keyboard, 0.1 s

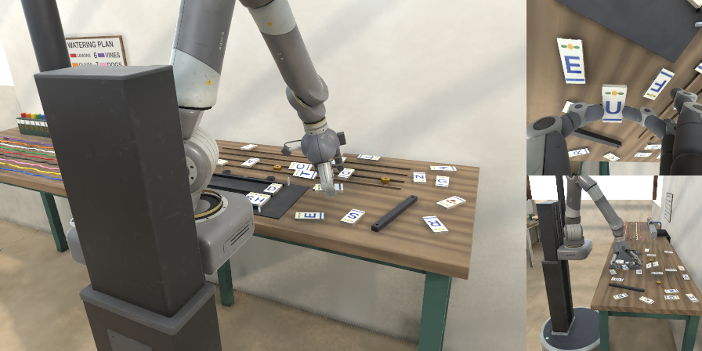R 156 461 1008, 22 97 11, 12 -14 98, 27, tips 0 -28 158, 30 101 173, 0 22 160, -30 101 173. Base. Camera 1382, -2 38 92, 100 6 0

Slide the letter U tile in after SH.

> a9 s4 e8 x15 ring 0 -1 0
